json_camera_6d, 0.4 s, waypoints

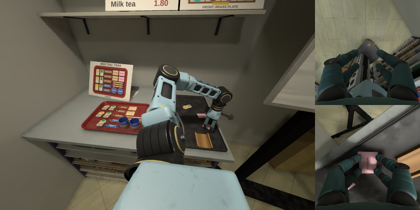R 324 125 660, 0 80 60, -62 47 -63, 30, tips 19 -21 131, 19 26 131, -19 23 131, -19 -22 131. L -247 405 -131, 0 80 60, -63 -47 63, 40, tips 19 28 131, 19 -28 131, -19 -28 131, -19 28 131. Base. Head -83 37. Camera 1316, 0 -80 -60
{"right": {"position": [0.324, 0.125, 0.660], "rotation": [0.786, 0.368, -0.496, -0.618, 0.475, -0.627], "gripper": 0.030, "thumb": [0.019, -0.021, 0.131], "index": [0.019, 0.026, 0.131], "middle": [-0.019, 0.023, 0.131], "ring": [-0.019, -0.022, 0.131]}, "left": {"position": [-0.247, 0.405, -0.131], "rotation": [-0.780, 0.371, -0.504, -0.625, -0.467, 0.625], "gripper": 0.040, "thumb": [0.019, 0.028, 0.131], "index": [0.019, -0.028, 0.131], "middle": [-0.019, -0.028, 0.131], "ring": [-0.019, 0.028, 0.131]}, "base": [0.000, 0.000, 0.000], "head": [-1.450, 0.643]}

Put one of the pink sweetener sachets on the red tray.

{"right": {"position": [0.324, 0.126, 0.660], "rotation": [0.786, 0.369, -0.496, -0.618, 0.474, -0.627], "gripper": 0.011, "thumb": [0.019, -0.014, 0.130], "index": [0.019, 0.018, 0.129], "middle": [-0.019, 0.015, 0.129], "ring": [-0.019, -0.013, 0.130]}, "left": {"position": [-0.247, 0.405, -0.131], "rotation": [-0.780, 0.370, -0.504, -0.625, -0.466, 0.626], "gripper": 0.040, "thumb": [0.019, 0.028, 0.131], "index": [0.019, -0.028, 0.131], "middle": [-0.019, -0.028, 0.132], "ring": [-0.019, 0.028, 0.131]}, "base": [0.000, 0.000, 0.000], "head": [-1.450, 0.643]}
